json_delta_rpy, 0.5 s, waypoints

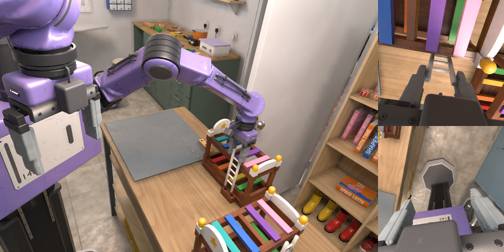R 349 -89 544, 0 0 -100, 0 -100 0, 94. L 495 460 230, 0 0 -100, 87 -49 0, 49. Base. Camera 644 -273 793, -37 76 -54, 87 49 10

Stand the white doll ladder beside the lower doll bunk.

{"right": {"position": {"x": -1.4, "y": -0.3, "z": 0.5}}, "left": {"position": {"x": 3.9, "y": 0.8, "z": -4.6}, "rotation": {"roll": 0.1, "pitch": -0.4, "yaw": 0.2}, "grip": 0.42}, "base": {"forward": -0.1, "left": 0.0, "turn_left": 0.0}}
